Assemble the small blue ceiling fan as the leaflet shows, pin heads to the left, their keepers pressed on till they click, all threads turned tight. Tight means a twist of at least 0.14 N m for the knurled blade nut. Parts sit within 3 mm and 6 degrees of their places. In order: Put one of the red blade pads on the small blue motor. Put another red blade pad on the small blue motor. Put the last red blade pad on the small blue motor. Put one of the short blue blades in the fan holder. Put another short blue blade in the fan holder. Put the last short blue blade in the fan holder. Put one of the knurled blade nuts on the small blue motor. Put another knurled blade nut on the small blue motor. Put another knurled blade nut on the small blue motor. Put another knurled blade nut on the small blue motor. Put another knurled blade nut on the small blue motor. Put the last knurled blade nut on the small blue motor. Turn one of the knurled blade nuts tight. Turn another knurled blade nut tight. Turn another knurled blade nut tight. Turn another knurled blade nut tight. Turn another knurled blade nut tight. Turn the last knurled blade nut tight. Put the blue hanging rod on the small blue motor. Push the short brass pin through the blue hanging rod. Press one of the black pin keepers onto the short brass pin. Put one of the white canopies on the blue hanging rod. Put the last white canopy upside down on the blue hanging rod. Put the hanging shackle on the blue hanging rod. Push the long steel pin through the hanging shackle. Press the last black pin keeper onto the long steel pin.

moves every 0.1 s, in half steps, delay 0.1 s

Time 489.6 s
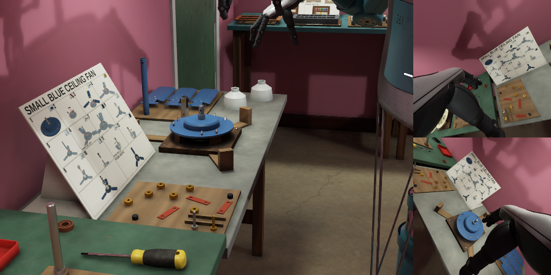C520 R548574641500600500401500488096t515488623i521606624m504606625e624557683 L522537539500600500599500512096t515512623i521394624m504394625e568505473

hold
R490502491500498500500 L499510489500502500500
R477504479500496500500 L497524472500504500500
R458506464500494500500 L494544451500506500500
R443510450500490500500 L491560433500510500500
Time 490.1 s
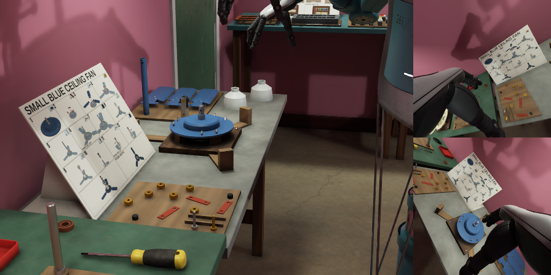C520 R543575637501600500401501486096t515488623i521606624m504606625e618554685 L522542533500600500600500509096t515512623i521394624m504394625e570509467

R432512443500488500500e411490491 L490570423500512500500
R427512439499488502500e408522465 L491574419500512500500
R424512434498488501500 L491574417500512500500
R425514432498486501500 L491574417500512500500
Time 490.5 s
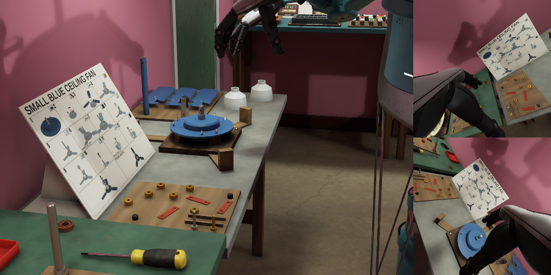C520 R528578624501600500403501477096t515488623i521606624m504606625e598556679 L520557516500600500600500500096t515512623i521394624m504394625e579519452

R425514430499486502500 L491574417500512500500
R425514432499488502500 L491574417500512500500e555528448
R428512435499488502500 L492572421502512501500e553522456
R435512441499488502500 L491566425502512501500
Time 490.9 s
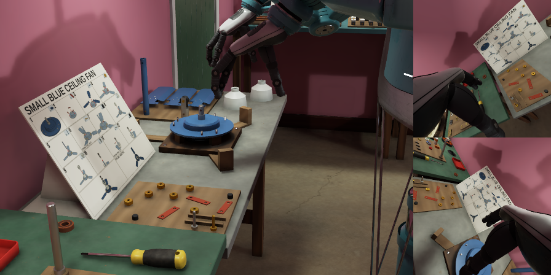C520 R512581610501600500405501468096t515488623i521606624m504606625e582561665 L518573499500600500600500491096t515512623i521394624m504394625e591525441

R448508453499490502500 L494554438500508500500
R463506467499494502500 L495540455500506500500
R480504482 L496524476
R491502494 L498508491
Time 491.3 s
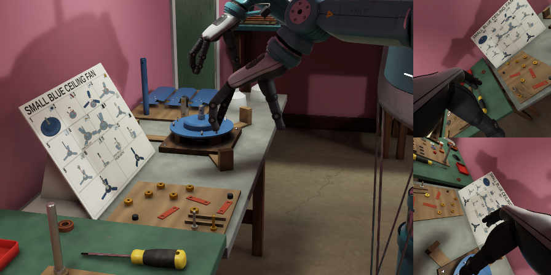C520 R504582603500600500407500463096t515488623i521606624m504606625e576562657 L517582489500600500599500486096t515512623i521394624m504394625e596528437

hold
R500500500
L500500500
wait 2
R500498500e496506501 L500498500e499502498
Re494510500 Le499504498
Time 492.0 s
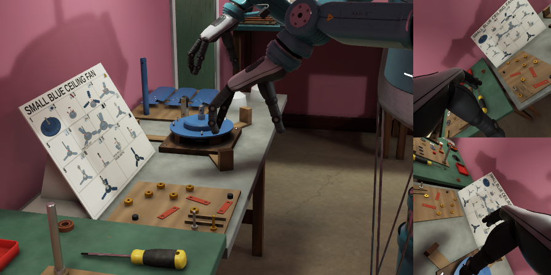C520 R504582602500600500407500464096t515488623i521606624m504606625e575562657 L517582488500600500599500486096t515512623i521394624m504394625e596528437

Re492510500 Le499508498
Re491510502 Le499510498
R500498500500498500500e489514501 Le497514495
Re487518501 Le497516495
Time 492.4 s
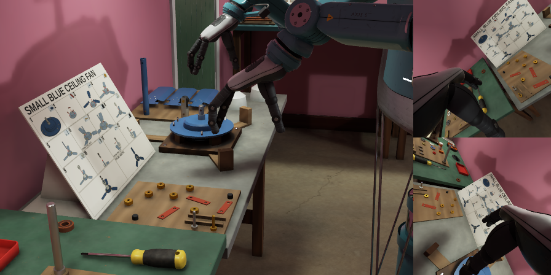C520 R504582602500600500407500464096t515488623i521606624m504606625e573565657 L517582488500600500599500486096t515512623i521394624m504394625e596531436

Re485520500 Le495518495
Re483520502 Le495520495
Re481522501 L500498500e495520495
Re480522499 Le495522495
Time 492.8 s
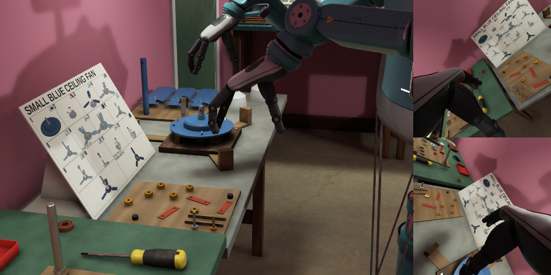C520 R504582602500600500407500463096t515488623i521606624m504606625e570570657 L517582488500600500599500486096t515512623i521394624m504394625e595535435

Re478524498 L500498500e493524494
Re476526498 Le493526496
Re474526497 Le491528495
R500498500e474526497 Le491528495
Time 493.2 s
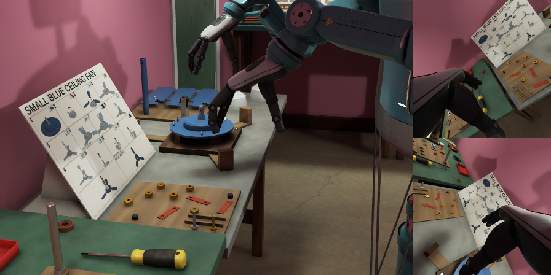C520 R504582602500600500407500463096t515488623i521606624m504606625e565575657 L517582488500600500599500486096t515512623i521394624m504394625e594540434

Re474524497 Le491528495
Re474524497 Le490526497
Re472522495 L500498500e488526497
Re472522495 Le488528497
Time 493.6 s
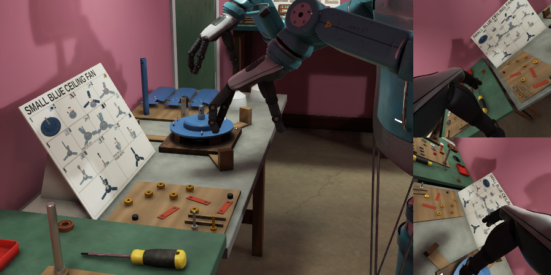C520 R504582602500600500407500463096t515488623i521606624m504606625e559580656 L517582488500600500599500486096t515512623i521394624m504394625e592546433

Re472522495 Le488526497
Re470522494 Le488526497
Re469522494 Le486528498
R500500500e469522494 Le484530498
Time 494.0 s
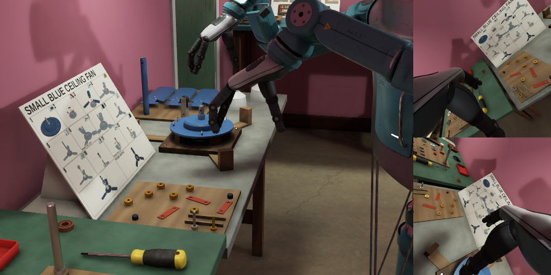C520 R504582602500600500407500463096t515488623i521606624m504606625e553585654 L517582488500600500599500486096t515512623i521394624m504394625e589552432

Re469520492 Le484528498
Re470516494 Le484526500
Re473510501 Le484526500
Re475502510 L500502500e484526500
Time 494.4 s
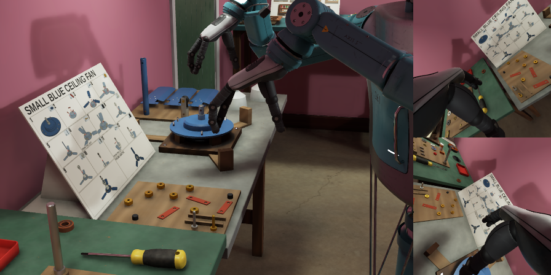C520 R504582602500600500407500463096t515488623i521606624m504606625e547588653 L517582488500600500599500486096t515512623i521394624m504394625e586558432

Re477498515 Le482528499
R500502500e477498515 Le481528501
Re478500511 Le479528501
Re478502506 Le479526501
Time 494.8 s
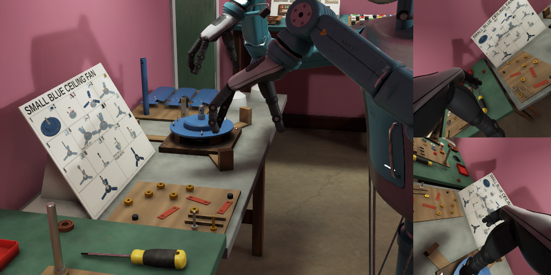C520 R504582602500600500407500463096t515488623i521606624m504606625e542588656 L517582488500600500599500486096t515512623i521394624m504394625e582564432

Re481500507 Le483522502
Re488498507 L500502500e485518502
R500500500e492498506 Le487514501
Re492500506 Le489512501
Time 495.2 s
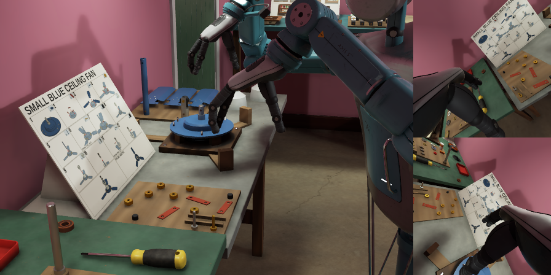C520 R504582602500600500407500463096t515488623i521606624m504606625e539588657 L517582488500600500599500486096t515512623i521394624m504394625e579568432

hold
Re495500503 Le493508502
R500502500 L500502500
hold
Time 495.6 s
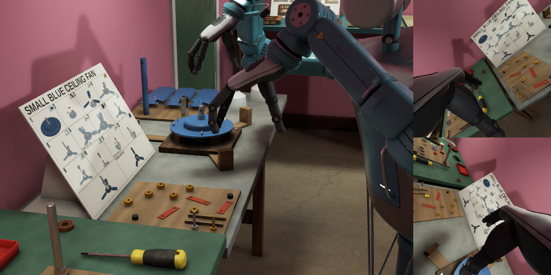C520 R504582602500600500407500463096t515488623i521606624m504606625e538588658 L517582488500600500599500486096t515512623i521394624m504394625e577570432

hold
hold
L500502500
hold
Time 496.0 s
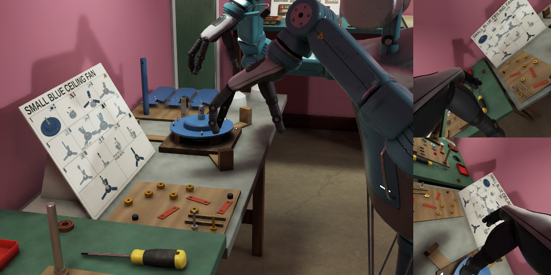C520 R504582602500600500407500463096t515488623i521606624m504606625e538588658 L517582488500600500599500486096t515512623i521394624m504394625e577570432

R500500500 L500500500
B500499500
B501494498
B502485496
B502474494
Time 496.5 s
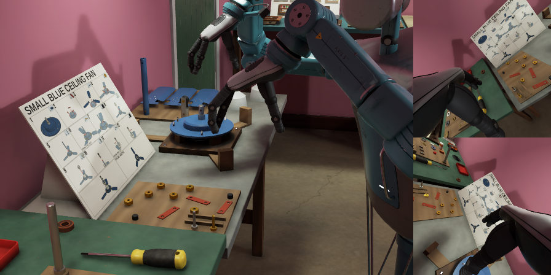C520 R503582608500600500407500464096t515488623i521606624m504606625e538588662 L515582493500600501599500485096t515512623i521394624m504394625e576570436

B503464491
B504456489
B505449487
B506443485
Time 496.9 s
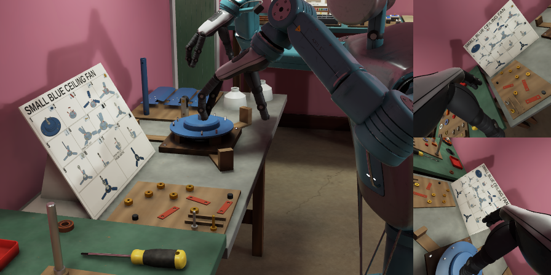C520 R501582629500600500406500466096t515488623i521606624m504606625e537588684 L510582515500600501598500482096t515512623i521394624m504394625e568570456

B506439484
B506436484
B506435483
B506435483
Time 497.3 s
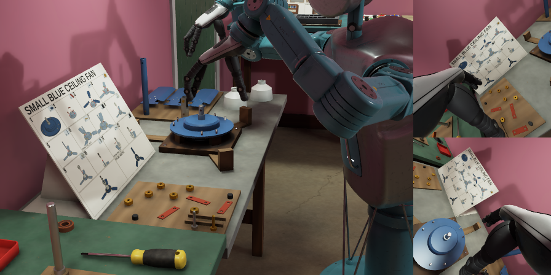C520 R499582664500600500404500471096t515488623i521606624m504606625e538588717 L502582549500600500597500477096t515512623i521394624m504394625e557570488

B506437484
B505440485
B505445486
B504452488
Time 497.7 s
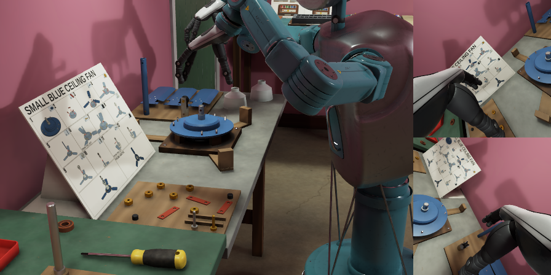C520 R499582698500600500403500476096t515488623i521606624m504606625e540588748 L496582583500600500596500472096t515512623i521394624m504394625e548570519

B504460490
B503469492
B502478494
B501488497
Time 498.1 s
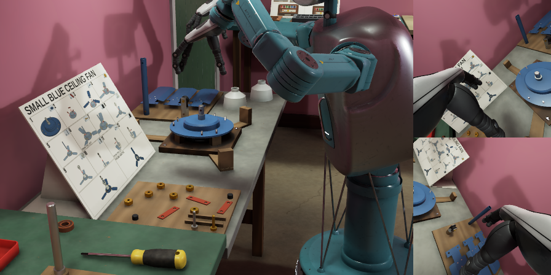C520 R499582716500600500402500478096t515488623i521606624m504606625e542588765 L494582601500600500595500470096t515512623i521394624m504394625e544570536

hold
hold
hold
hold
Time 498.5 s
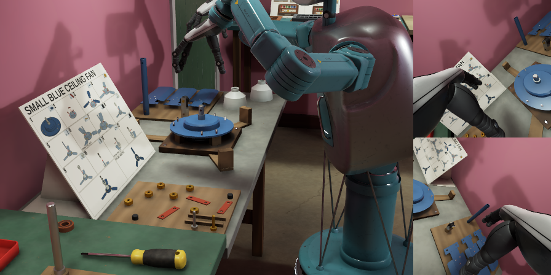C520 R500582717500600500402500478096t515488623i521606624m504606625e542588766 L494582602500600500595500470096t515512623i521394624m504394625e544570537

hold
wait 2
Li499500500m500505500
Li497500500m500529496
Li496500500m501553477
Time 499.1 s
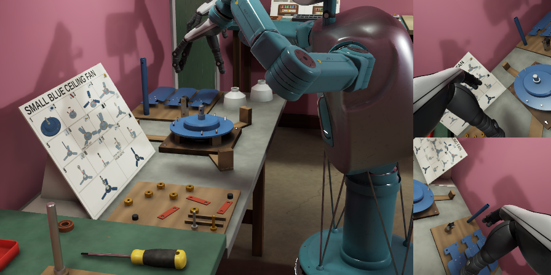C520 R500582717500600500402500479096t515488623i521606624m504606625e542588766 L494582602500600500595500470096t515512623i521394624m504398625e544570537

Li496500500m502551460
Li497500500m501530456
hold
hold
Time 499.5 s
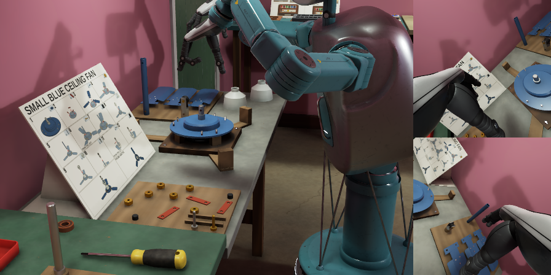C520 R500582717500600500402500479096t515488623i521606624m504606625e542588766 L494582602500600500595500470072t515512623i516395624m506456581e544570537

hold
L500482500t500498501i500503501
L500470494500496500500t500493501i500508501
L500494475500484500500t500488501i500513501
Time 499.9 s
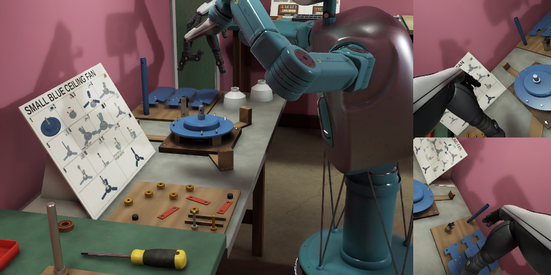C520 R500582717500600500402500479096t515488623i521606624m504606625e542588766 L494580602500600500595500470069t515511623i516398625m506457575e544568538

L498530452500472500500t500487501
L497558435500464500500i500505497
L496572429500458500500i500507489
L497576427500456500500t500499497i500511482
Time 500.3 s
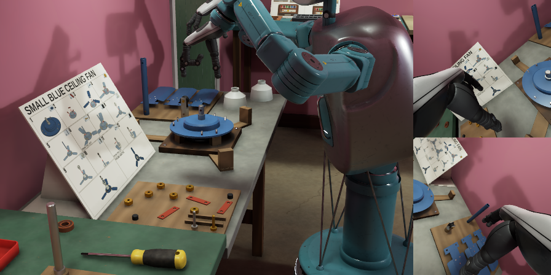C520 R500582717500600500402500478096t515488623i521606624m504606625e542588766 L493587591500600501600500491048t516497626i516411624m506457575e551574531

L497576425500456500500t500495493i501510485
L497576425498458499500t500490485i501510492
L497576425498458499500t500489484i501510498
L499576427500456500500t500489489i500505500
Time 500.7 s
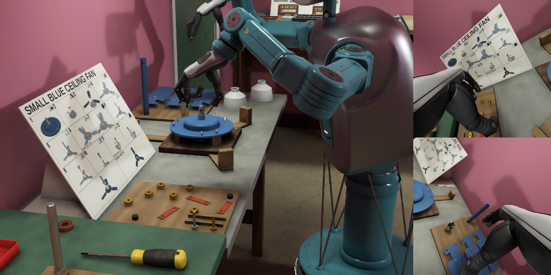C520 R500582717500600500402500479096t515488623i521606624m504606625e542588766 L493604575500600500597500523032t516488614i517426608m506457575e561580525

L497574427500456500500t501490495i501504500
L497574427498458499500t501494499i500501500
L497576425498458499500t500498499i501506498m501500498
L497576425500456500500t500502500i500501500m500500499
